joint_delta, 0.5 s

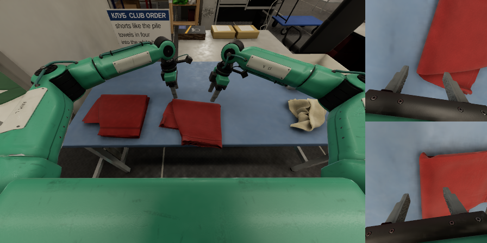R joints 84 40 -84 96 -84 86 -33, 600 -151 91, -8 20 -98, -100 0 8, 67. L joints 85 23 -83 86 93 -87 -29, 624 35 93, -7 -17 -98, -100 2 7, 70. Torso joints 547. Base. Head 0 55. Camera 128 0 526, 57 0 -82, 0 -100 0

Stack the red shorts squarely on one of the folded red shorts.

R482507473517480509580497 L478457479464499477436494 B500500500
